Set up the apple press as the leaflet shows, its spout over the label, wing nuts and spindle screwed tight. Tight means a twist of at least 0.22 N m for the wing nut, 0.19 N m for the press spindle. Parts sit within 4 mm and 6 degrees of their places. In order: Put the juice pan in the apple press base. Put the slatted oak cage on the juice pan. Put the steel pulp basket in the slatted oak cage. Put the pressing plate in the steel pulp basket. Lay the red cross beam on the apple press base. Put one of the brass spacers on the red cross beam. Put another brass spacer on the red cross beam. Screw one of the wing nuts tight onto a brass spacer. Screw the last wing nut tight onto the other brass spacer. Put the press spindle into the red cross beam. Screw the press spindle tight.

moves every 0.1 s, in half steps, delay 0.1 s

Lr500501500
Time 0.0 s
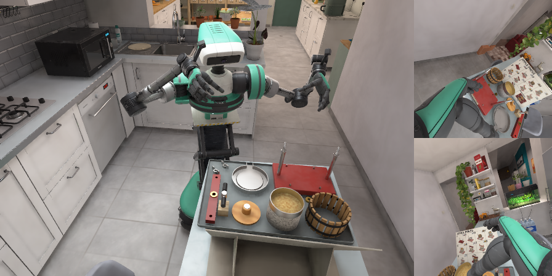C536 R510596452576544452463468413096t515488623i521606624m504606625r487607622l472604602e416637505 L617626499427540445432459561096t515512623i521394624m504394625r487393622l472396602e638670584

L490490492501504496500t500494501i500506501m500506500r500506500l500504502
L472478482503510491500t500489501i500511501m500512500r500512500l500509504
L453462469504518482500t500488501i500512501m500512500r500512500
L439452461503522478500t500488500i500512500m500512500r500512500l500504502
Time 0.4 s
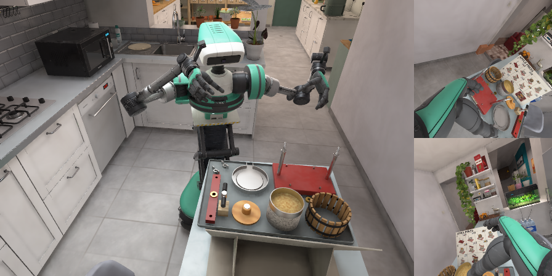C536 R510596452576544452463468413096t515488623i521606624m504606625r487607622l472604602e416637505 L610621494426548453434464566078t515500624i521407626m504406625r487406622l472404606e641660584

L431444454502526475500t500488500i500511500m500512500r500512500l501506503
L429442453502526475500t500488500i500510500m500512500r500512500l501511503
L429440453500526475500t500488500i500511500m500512500r500512500l500515502
L429440453498526474500t500489500i500512500m500512500r500512500l500513500
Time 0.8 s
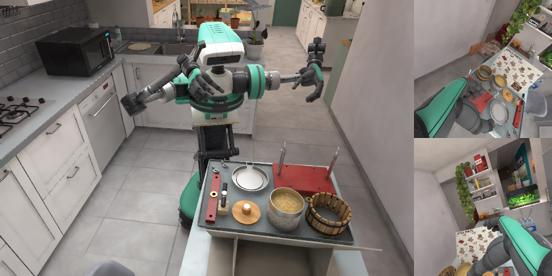C536 R510596452576544452463468413096t515488623i521606624m504606625r487607622l472604602e416637505 L595609484429563468443475578048t515485624i521422626m504422625r488422622l473419609e642627584

L427442452496526473500t500491500i500512500m500512500r500512500l500511500e458368473
L424442451496526475500t500491500i500508500m500511500r500510500l500512500e453390459
L420450448494528475500t500491500i500506500m500505500r500505500l500505500e447406450
R500500500 L417460447492528474500t500497500i500504500m500503500r500503500l500505500
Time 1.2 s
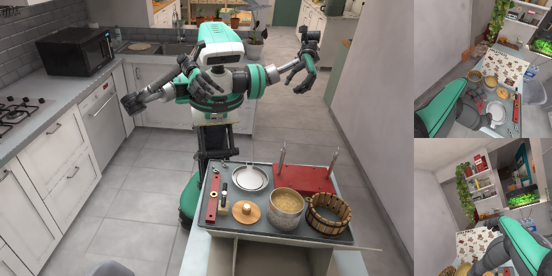C536 R510596452576544452463468413096t515488623i521606624m504606625r487607622l472604602e416637505 L579598474437575480456487589026t515474625i521433626m504433625r488433622l472430609e632602577

L417484447491528476500t500499500i500502500
L418514449491528478500t500495499i500505499m500503500
L434548459489528477500t500498500i500501500m500501500
L453574471489528477500
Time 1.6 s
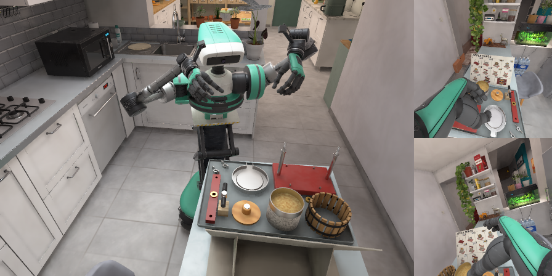C536 R509596452576544452463468413096t515488623i521606624m504606625r487607622l472604602e416637505 L565602465446583486472498596020t515471624i521436625m504436625r488434622l472432609e623593566

L472592482486528478500m500499500
L486598491486528478500i500499500
L492600497484528478500
L496602501484528480500
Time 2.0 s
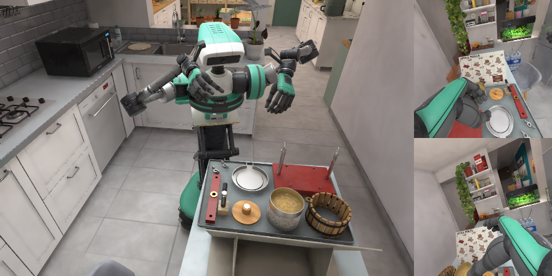C536 R510596452576544452463468413096t515488623i521606624m504606625r487607622l472604602e416637505 L561622463458590487492511599022t515472625i521435626m504435625r488434622l472432609e626597564

L495602503483528482500
L497602503483528482500
L497600501483528482500
L497602501480528483500
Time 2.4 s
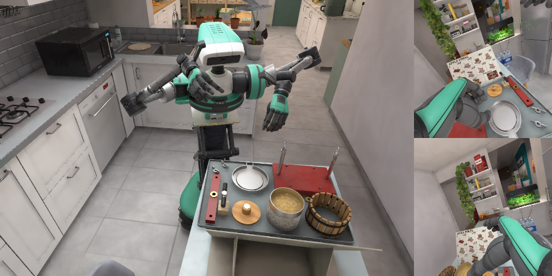C536 R510596452576544452463468413096t515488623i521606624m504606625r487607622l472604602e416637505 L561644463468593483515523596022t515472625i521435626m504435625r488434622l472432609e631604563

L499602504480528485500
L499600504479528487500
L499600502479526487500e517540487
L499602502477526486500e518548483
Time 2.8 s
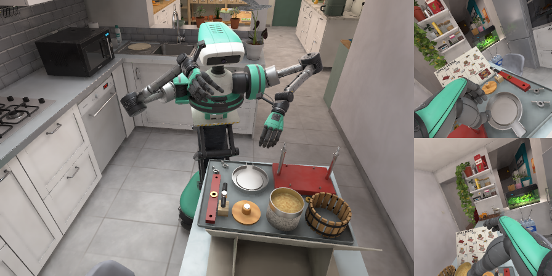C536 R510596452576544452463468413096t515488623i521606624m504606625r487607622l472604602e416637505 L561666462474593474536534587022t515472625i521435626m504435625r488434622l472432609e635612561

L499596504479526489500e520556486
L499586504480524491500
L499572502487516496500
L500554500
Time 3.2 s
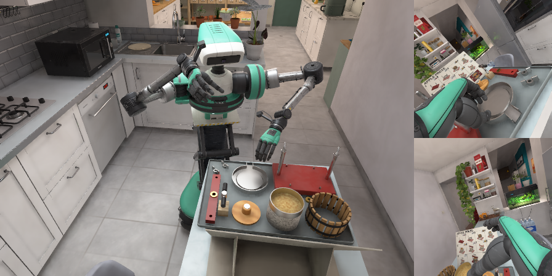C536 R510596452576544452463468413096t515488623i521606624m504606625r487607622l472604602e416637505 L561686463476591466552542574022t515472625i521435626m504435625r488434622l472432609e638624558

L500532500498502499500
hold
hold
hold
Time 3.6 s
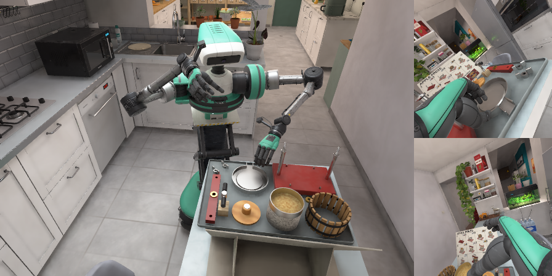C536 R510596452576544452463468413096t515488623i521606624m504606625r487607622l472604602e416637505 L561688463476591465553542574022t515472625i521435626m504435625r488434622l472432609e639628557

hold
L496510499
L494522498499500502500
L494528498
L497528497e501520490
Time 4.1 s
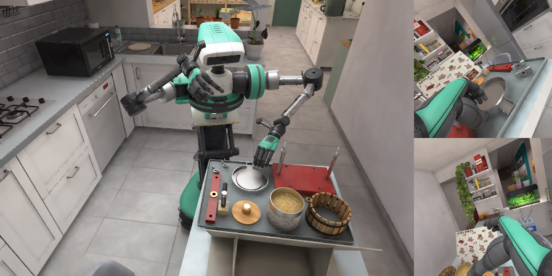C536 R510596452576544452463468413096t515488623i521606624m504606625r487607622l472604602e416637505 L560692462475590465552543574022t515472625i521435626m504435625r488434622l472432609e639631556

L498526499e498516493
L500522500e499514496
L500512500e501508498
Le500506500
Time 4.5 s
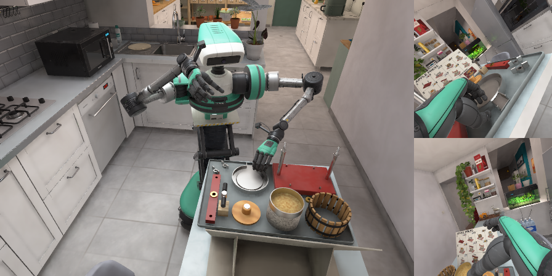C536 R510596452576544452463468412096t515488623i521606624m504606625r487607622l472604602e416637505 L560697462475590465552543574022t515472624i521435626m504435625r488434622l472432609e639634554

hold
hold
Lt500498500i500504500m500503500r500503500l500503500
Lt500495500i500506500m500505500r500505500l500505500
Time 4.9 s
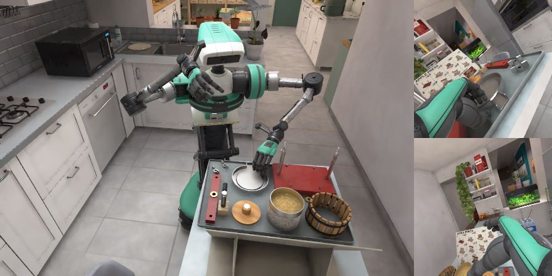C536 R510596452576544452463468413096t515488623i521606624m504606625r487607622l472604602e416637505 L560697462476590465552543574020t515470624i521436626m504435626r488435622l472433609e639634554

Li500506500m500505500r500505500l500505500
L500500500t500496500i500506500m500506500r500505500l500505500
Lt500496500i500506500m500506500r500505500l500505500
Lt500496500i500506500m500506500r500505500l500505500
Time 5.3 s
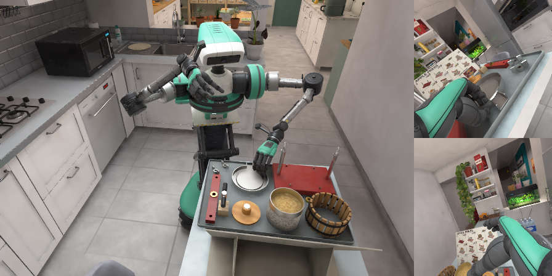C536 R510596452576544452463468413096t515488623i521606624m504606625r487607622l472604602e416637505 L560697462475590465552543574008t515465624i521443626m504442626r487441622l472439609e639634554

Lt500496500i500506500m500506500r500501500l500506500
Lt500496499i500503499m500501499r500502499l500507500
Lt501486494i499508496m500502497r500504498
Lt503476489i499513494m500504497r501505498
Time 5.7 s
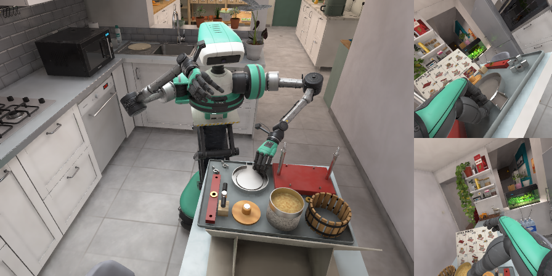C536 R510596452576544452463468413096t515488623i521606624m504606625r487607622l472604602e416637505 L560697462475590465552543574001t515463625i521448626m504447625r487442622l472447610e639634554

Lt502480491i499510495m500503498
Lt502479491i499512494m500504498
Lt502483493i499511495m501503499
Lt502480491i499513494m501504498
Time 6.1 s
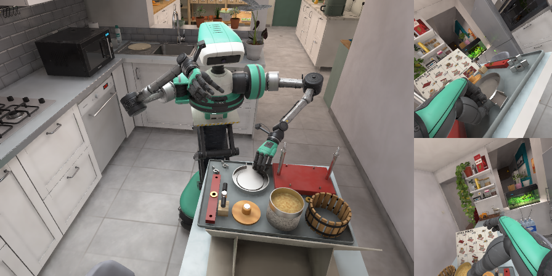C536 R510596452576544452463468413096t515488623i521606624m504606625r487607622l472604602e416637505 L560697462476590465552543574000t516460623i522448625m504448624r488443622l472449609e639634554

Lt502482493i498512495
Lt501483493i498511495m500503498
hold
Lt502480491i499513494m500504498
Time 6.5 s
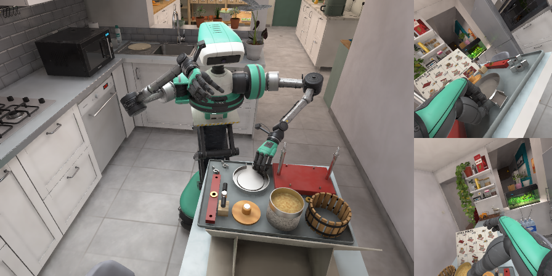C536 R510596452576544452463468413096t515488623i521606624m504606625r487607622l472604602e416637505 L560697462476590465552543574000t516460623i521447625m504448623r488444622l472449609e639634554

L500496500t501483493i499511495m500503499
hold
hold
L499498502
hold
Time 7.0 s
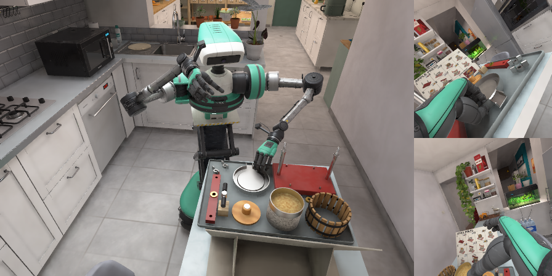C536 R510596452576544452463468413096t515488623i521606624m504606625r487607622l472604602e416637505 L560697462476590465552543574000t515460623i520447625m504448624r488444622l472449609e639634554

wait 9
Lt501484494m500504498r500503499
hold
hold
Lr501494499l500495500
Lr502494499
Lr502494499l500495500
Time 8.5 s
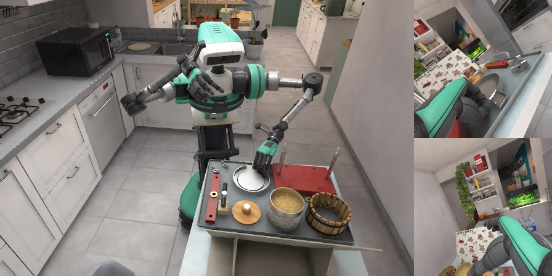C536 R510596452576544452463468413096t515488623i521606624m504606625r487607622l472604602e416637505 L560697462476590465552543574000t515460623i520447625m504448624r489439621l472445609e639634554

Lr500492501l500493500
Lr499495501l500493500
Ll500492500
Ll501491500
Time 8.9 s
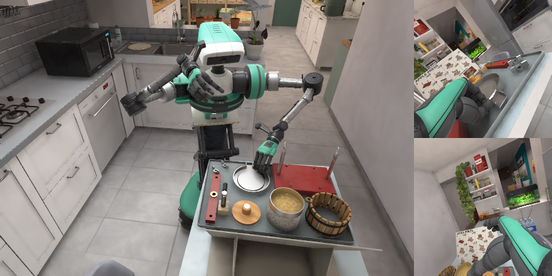C536 R510596452576544452463468413096t515488623i521606624m504606625r487607622l472604602e416637505 L560697462476590465552543574000t515460623i520447625m504448624r489433621l472437609e639634554

hold
hold
Re500500500 L500472500e496468501
L500444500e495442509
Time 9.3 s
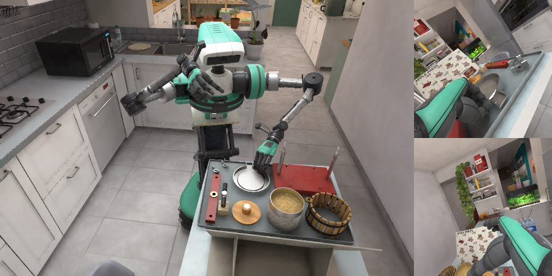C536 R510596452576544452463468412096t515488623i521606624m504606625r487607622l472604602e416637505 L560695462475590465552543574000t515460623i520447625m504448624r488433621l473430609e639632554

L499416502497498501500e489422515
L501400504e482410523
L501388503497498501500e471398528
L501390503497496501500l499496500e456386531
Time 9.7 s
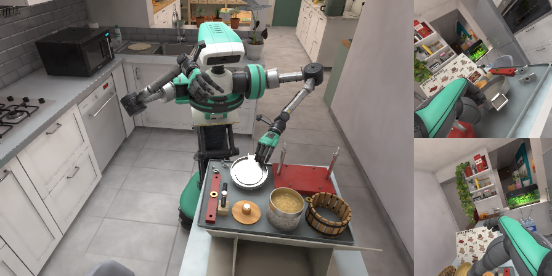C536 R510596452576544452463468413096t515488623i521606624m504606625r487607622l472604602e416637505 L560678462475590464551544574000t514460623i520446625m504445625r488433621l473430609e635614559

L500390500e435372537
L504388501499496502500e409362545
L513386498497496501500e389370553
L523390499496496501500e402406558
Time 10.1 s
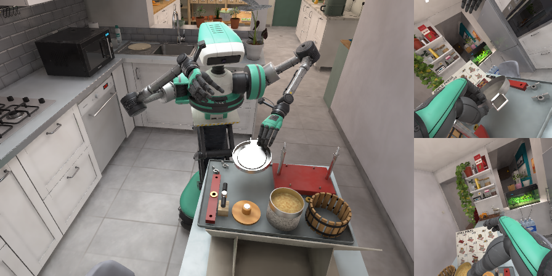C536 R510596451576544452463468412096t515488623i521606624m504606625r487607622l472604602e416637505 L560656463474589462549545574000t514460623i520446625m504445625r488433621l472426609e617587568

L551410500497496501500e446454554
L578434501499496502500e487488544
L600464498499496502500e521512532
L608488498497496501500e544532521
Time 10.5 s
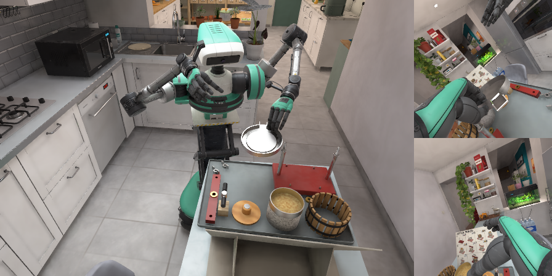C536 R509596452576544452463468413096t515488623i521606624m504606625r487607622l472604602e416637505 L571639463475588461548547575000t514460623i520446625m504445625r488433621l472426609e612582578

L611498497497498501500e555542519
L608500498497498501500e554546514
L606502498497498501500e544540508
L606506498497498501500e533534503
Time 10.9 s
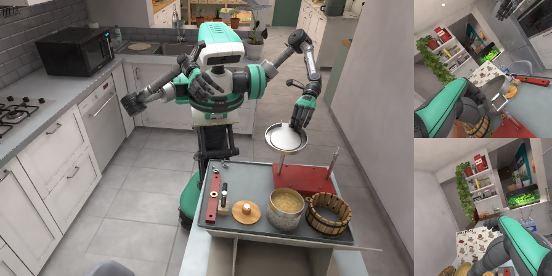C536 R510596452576544452463468413096t515488623i521606624m504606625r487607622l472604602e416637505 L595638462475588459546548575000t514460623i520446625m504445625r488433621l472426609e623590581

L600524498497496501500
L585548497
L558576498497498501500
L530596499497498501500
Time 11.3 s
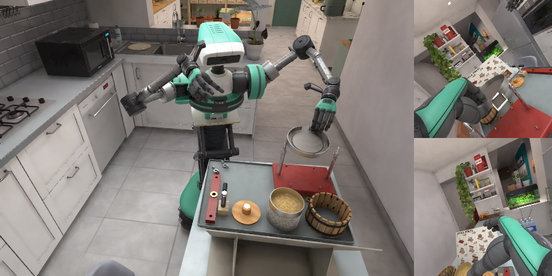C536 R510596452576544452463468413096t515488623i521606624m504606625r487607622l472604602e416637505 L616648461475587457544550575000t514460623i520446625m504445625r488433621l472426609e630599580

L509604499497498501500
L500604500497498501500
L496596501497498501500
L498584499
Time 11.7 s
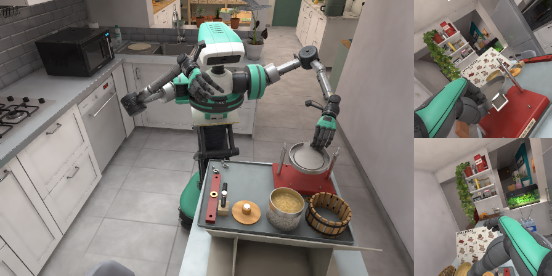C536 R510596452576544452463468413096t515488623i521606624m504606625r487607622l472604602e416637505 L617670461475586456542551575000t514460623i520446625m504445625r488433621l472426609e638613578

L498564499498498499500
L497544501
L497520501
hold
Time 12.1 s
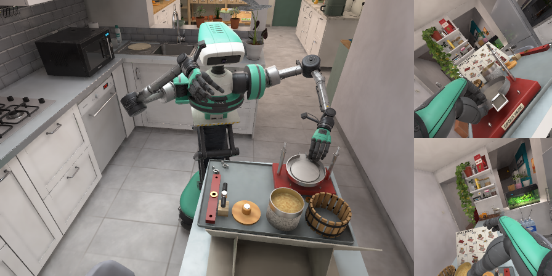C536 R510596452576544452463468413096t515488623i521606624m504606625r487607622l472604602e416637505 L617681461476586455541551576000t514460623i520446625m504445625r488433621l472426609e640620577

L500498500497500501500
hold
hold
hold
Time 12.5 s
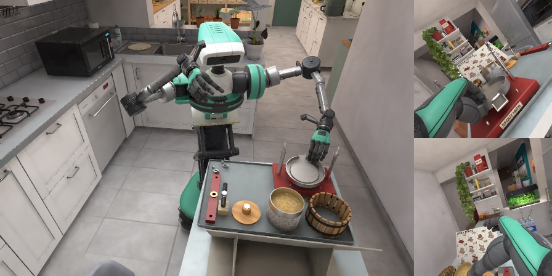C536 R510596452576544452463468413096t515488623i521606624m504606625r487607622l472604602e416637505 L617681461476586455541551575000t514460623i520446625m504445625r488433621l472426609e640621577

L499502502495500503500
L499506502492500504500
L501508504492500506500
L501508504492500506500
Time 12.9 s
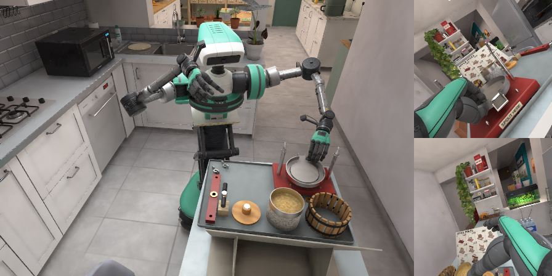C536 R510596452576544452463468412096t515488623i521606624m504606625r487607622l472604602e416637505 L617682461475584452540554574000t514460623i520446625m504445625r488433621l472426609e642625579

L499508502489502507500
L499508502489502507500
L499508502492500506500
L499508502492500506500
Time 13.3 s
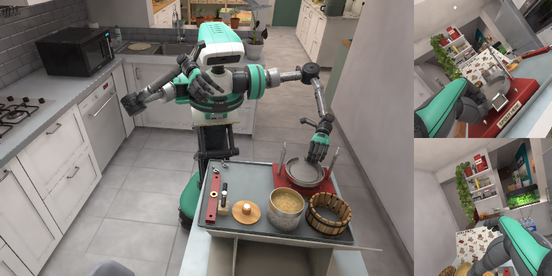C536 R510596452576544452463468412096t515488623i521606624m504606625r487607622l472604602e416637505 L618684461471579447538561570000t514460623i520446625m504445625r488433621l472426609e643633581

L499508502
L499508502
L500510500
L500510500
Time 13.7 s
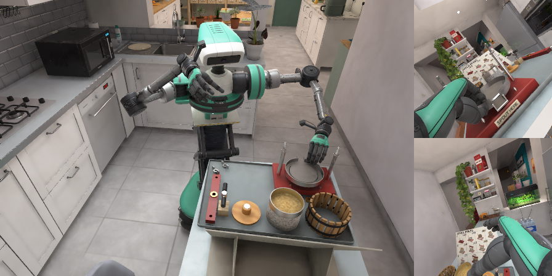C536 R510596452576544452463468413096t515488623i521606624m504606625r487607622l472604602e416637505 L618687462470578445537563568000t514460623i520446625m504445625r488433621l472426609e643636582

L500508500
L500508500
L500508500
L500508500
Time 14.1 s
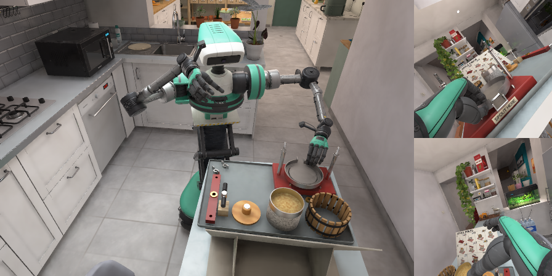C536 R510596452576544452463468413096t515488623i521606624m504606625r487607622l472604602e416637505 L618689462470578445537563568000t514460623i520446625m504445625r488433621l472426609e643638582

L500508500
L500508500
hold
L500502500
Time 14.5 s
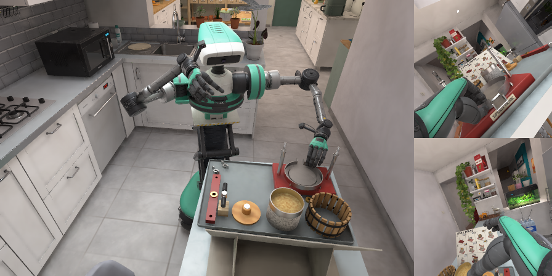C536 R510596452576544452463468413096t515488623i521606624m504606625r487607622l472604602e416637505 L618690462470578445537563568000t514460623i520446625m504445625r488433622l472426609e644640582

hold
L500502500
L500504500500500500500t502488496i500509497m500505498
Lt501496499i500503499m500502499
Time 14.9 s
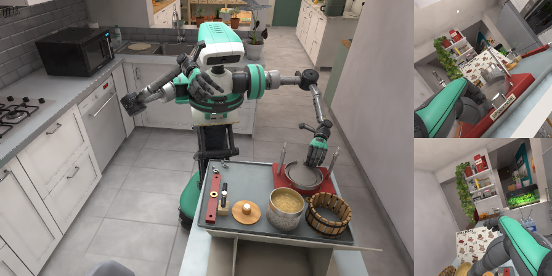C536 R510596452576544452463468413096t515488623i521606624m504606625r487607622l472604602e416637505 L618690462470578445537563568000t513459623i520446625m504445625r488433622l472426609e644640582

Lt500501500i500500499m500499500
Lt500502500i500499500r500499500l500498500
Lt500502500i500499500m500499500r500498500l500497500
L500500500t500503500i500499499m500498499r500497500l500497500
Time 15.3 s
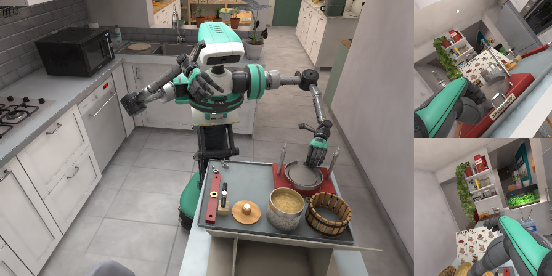C536 R510596452576544452463468413096t515488623i521606624m504606625r487607622l472604602e416637505 L618691462470578445537563568003t513461623i520443626m504443626r488431622l472424609e644641582

L500496500t500508501i500494500m500493500r500494500l500494500
L498488499t501511501i500492499m500492499r500496500l500497500
L500478500t502512502i501494500m500495500r499499500l501500500
L500474500t502509501i501498500m500499500r499502500l500503500
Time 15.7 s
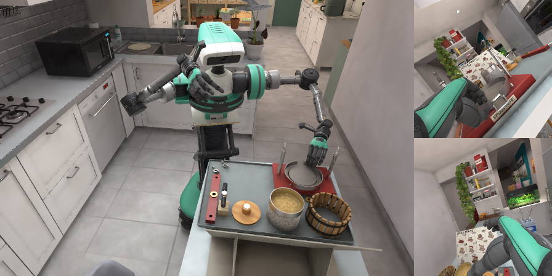C536 R510596452576544452463468413096t515488623i521606624m504606625r487607622l472604602e416637505 L618687462470578445537563568022t515472624i520436625m504435625r488427622l472421609e643638582

L499474502t501501501r499504500l500504500
L499484502t500497500r500504500l500504500
Lr500504500l500504500
Lr500504500l500504500
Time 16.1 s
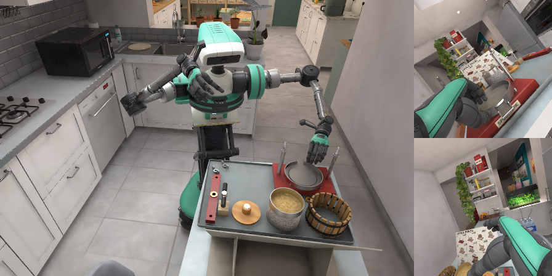C536 R510596452576544452463468413096t515488623i521606624m504606625r487607622l472604602e416637505 L618685462470578445537563568020t515471624i521436625m504436625r487432622l472426609e643634582

Lr500504500l500504500
R503502503 L499494502l500504500
R518514510 L495478509l500504500
R535532520 L491460520l500504500
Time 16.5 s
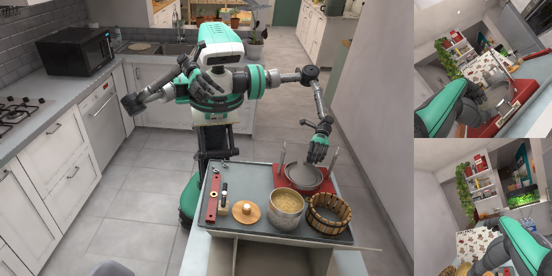C536 R511597452576544452463468412096t515488623i521606624m504606625r487607622l472604602e416637505 L617683462470578445537563568019t515471624i521436625m504436625r487435622l472431609e643632582

R550550532 L485444537
R563562538 L481436551
R569568540 L477432562
R569570540 L474434565
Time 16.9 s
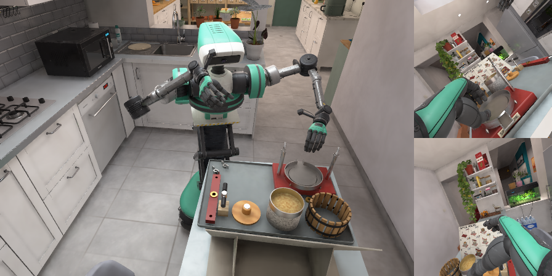C536 R525611461576544452463468413096t515488623i521606624m504606625r487607622l472604602e422640501 L613668474470578445538563568019t515470624i521436625m504436625r487435622l472433609e638617591

R559568537 L473438567
R549562529 L471442566
R533552520 L473450563
R520540511 L475464555
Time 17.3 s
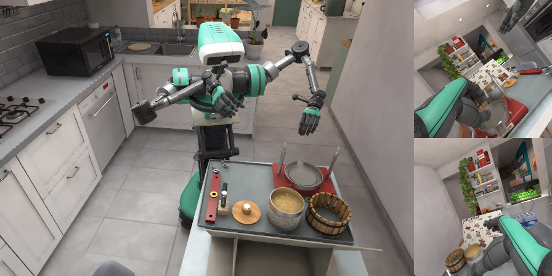C536 R534622466576544452463468413096t515488623i521606624m504606625r487607622l472604602e430644497 L608658485470578445538563568019t515470624i521436625m504436625r487435622l472433609e628605605

R509522505 L482486542
L487504527
L494508513
R500500500
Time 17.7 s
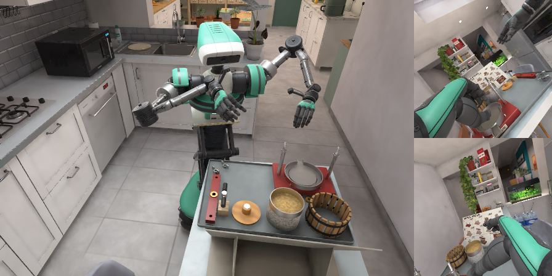C536 R535625467576544452463468413096t515488623i521606624m504606625r487607622l472604602e430646497 L605657492470578445538563568019t515470624i521436625m504436625r487436622l472434609e624603610

hold
hold
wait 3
L502502501
hold
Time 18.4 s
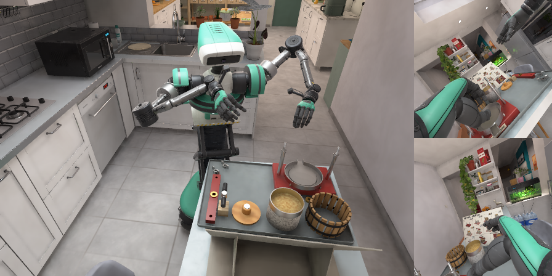C536 R535625467576544452464468412096t515488623i521606624m504606625r487607622l472604602e430646497 L605657492470578445538563568019t515470624i521436625m504436625r487436622l472433609e624603610

hold
hold
B500498496
B501490483
B503480466
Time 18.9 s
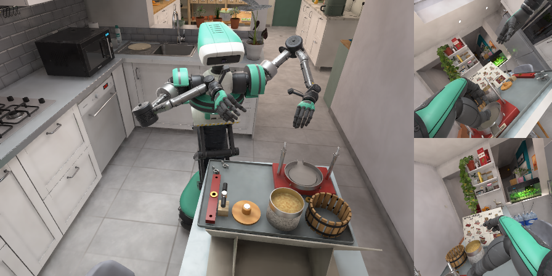C536 R532625466575544451462468413096t515488623i521606624m504606625r487607622l472604602e427646498 L603658490468578446539563567019t515470624i521436625m504436625r487436622l472434609e623603608

B504472450
B504466440
B503463435
B503465437
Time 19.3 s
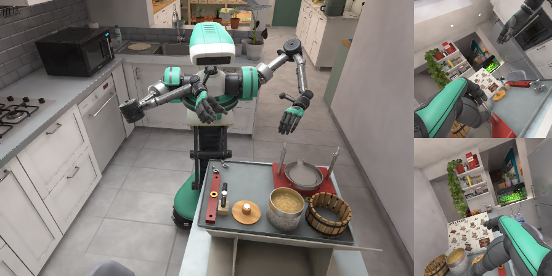C536 R498626461566544439448468421096t515488623i521606624m504606625r487607622l472604602e401646510 L572658473460578452550562560019t515470624i521436625m504436625r487436622l472434609e612603586

B503470445
B503477459
B502486476
B502493487
